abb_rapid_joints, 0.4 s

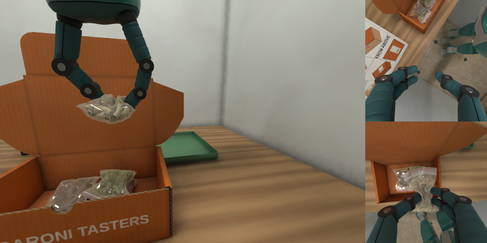R joints 142 65 -98 131 -72 81 30, 374 -136 198, 14 -16 -98, -52 -85 6, 18, tips 0 -18 145, 12 17 147, -12 17 147. L joints 114 84 -55 112 -58 102 -116, 406 215 309, -1 -17 -98, -100 -1 1, 34, tips 0 26 146, 12 -25 147, -12 -25 147. Torso joints 418. Base. Head -44 11. Camera 168 -64 204, 71 -68 -20, -69 -72 0
T_ROB_R: MoveAbsJ [142.1,64.8,-97.8,130.5,-72.0,81.2,30.4], vmax, fine, tool0;
T_ROB_R: g_MoveTo 18.3;
T_ROB_R: Set_thumb [0.0,-18.1,145.2];
T_ROB_R: Set_index [11.5,17.0,147.0];
T_ROB_R: Set_middle [-11.5,17.5,147.2];
T_ROB_L: MoveAbsJ [113.8,83.8,-54.5,112.2,-58.3,101.6,-116.2], vmax, fine, tool0;
T_ROB_L: g_MoveTo 33.9;
T_ROB_L: Set_thumb [0.0,26.3,145.7];
T_ROB_L: Set_index [11.5,-24.7,146.6];
T_ROB_L: Set_middle [-11.5,-24.7,146.6];
Set_torso [418.0];
Set_base [0.0,0.0,0.0];
Set_head [-43.6,11.3];

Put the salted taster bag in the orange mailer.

T_ROB_R: MoveAbsJ [133.7,55.3,-102.0,123.0,-84.6,73.3,32.1], vmax, fine, tool0;
T_ROB_R: g_MoveTo 16.7;
T_ROB_R: Set_thumb [0.0,-17.3,144.7];
T_ROB_R: Set_index [11.5,16.3,146.9];
T_ROB_R: Set_middle [-11.5,16.6,146.2];
T_ROB_L: MoveAbsJ [113.6,83.8,-54.6,112.2,-58.3,101.5,-116.3], vmax, fine, tool0;
T_ROB_L: g_MoveTo 34.2;
T_ROB_L: Set_thumb [0.0,26.3,145.8];
T_ROB_L: Set_index [11.5,-25.1,147.0];
T_ROB_L: Set_middle [-11.5,-25.1,147.0];
Set_torso [418.8];
Set_base [0.0,0.1,0.0];
Set_head [-43.5,11.3];
